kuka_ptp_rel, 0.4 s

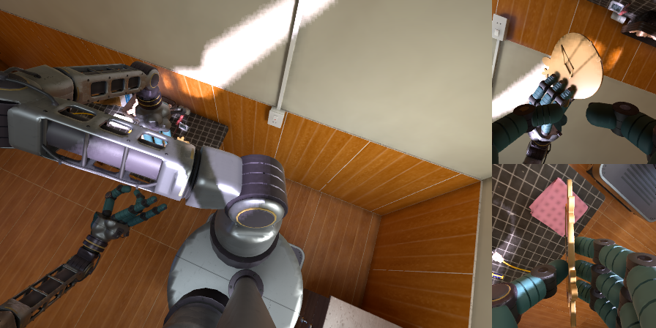R joints -21 73 -73 115 -97 -61 -36, 537 -370 355, 3 23 -97, -58 79 17, 1, tips 0 -22 231, 37 9 233, 0 8 234, -37 8 234. L joints 26 90 10 84 56 61 121, 561 -145 298, -4 -100 -6, 94 -2 -34, 30, tips 0 31 208, 37 -164 207, 0 -27 210, -37 -164 207. Torso joints 205. Camera 0 -53 1362, 14 -34 -93, -92 -39 0

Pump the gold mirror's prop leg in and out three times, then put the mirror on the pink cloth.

R: PTP_REL {A1 0.40, A2 -1.49, A3 0.53, A4 -1.50, A5 -1.99, A6 -5.72, A7 16.62}
R: GRIP(0.0)
L: PTP_REL {A1 2.77, A2 2.39, A3 1.51, A4 1.18, A5 3.65, A6 -0.74, A7 -0.79}
L: GRIP(29.5)
SET_torso({t1 1.6})
